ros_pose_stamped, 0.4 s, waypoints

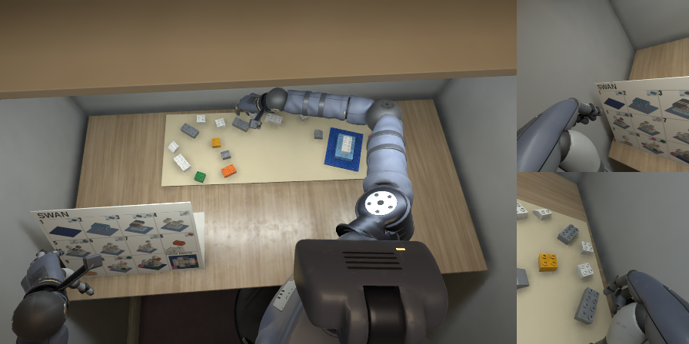R 599 -358 77, 0 0 -100, 99 11 0, 54, tips 15 -1 124, 15 93 125, 6 44 74, -10 41 66, -22 39 60. L 503 314 340, 0 0 -100, -100 0 0, 96, tips 15 12 123, 21 -106 124, 4 -106 125, -13 -107 122, -28 -104 102. Camera 167 85 1098, 24 -29 -93, -74 -68 2
right_pose: {position: {x: 0.5988, y: -0.3577, z: 0.0767}, orientation: {x: -0.666, y: -0.746, z: 0.000, w: 0.002}}
right_gripper: {position: 0.0541}
right_thumb: {thumb_x: 0.0151, thumb_y: -0.0006, thumb_z: 0.1243}
right_index: {index_x: 0.0149, index_y: 0.0934, index_z: 0.1254}
right_middle: {middle_x: 0.0062, middle_y: 0.0436, middle_z: 0.0744}
right_ring: {ring_x: -0.0097, ring_y: 0.0407, ring_z: 0.0657}
right_little: {little_x: -0.0217, little_y: 0.0394, little_z: 0.0595}
left_pose: {position: {x: 0.5030, y: 0.3136, z: 0.3401}, orientation: {x: -0.707, y: 0.707, z: 0.000, w: 0.000}}
left_gripper: {position: 0.0960}
left_thumb: {thumb_x: 0.0150, thumb_y: 0.0120, thumb_z: 0.1231}
left_index: {index_x: 0.0211, index_y: -0.1056, index_z: 0.1242}
left_middle: {middle_x: 0.0040, middle_y: -0.1062, middle_z: 0.1253}
left_ring: {ring_x: -0.0126, ring_y: -0.1069, ring_z: 0.1215}
left_little: {little_x: -0.0282, little_y: -0.1044, little_z: 0.1022}

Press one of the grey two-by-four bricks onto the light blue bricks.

right_pose: {position: {x: 0.6270, y: -0.3419, z: 0.0643}, orientation: {x: -0.623, y: -0.782, z: 0.000, w: -0.001}}
right_gripper: {position: 0.0542}
right_thumb: {thumb_x: 0.0151, thumb_y: -0.0008, thumb_z: 0.1243}
right_index: {index_x: 0.0149, index_y: 0.0936, index_z: 0.1253}
right_middle: {middle_x: 0.0063, middle_y: 0.0431, middle_z: 0.0742}
right_ring: {ring_x: -0.0097, ring_y: 0.0408, ring_z: 0.0658}
right_little: {little_x: -0.0212, little_y: 0.0394, little_z: 0.0589}
left_pose: {position: {x: 0.5027, y: 0.3137, z: 0.3400}, orientation: {x: -0.707, y: 0.707, z: 0.000, w: 0.000}}
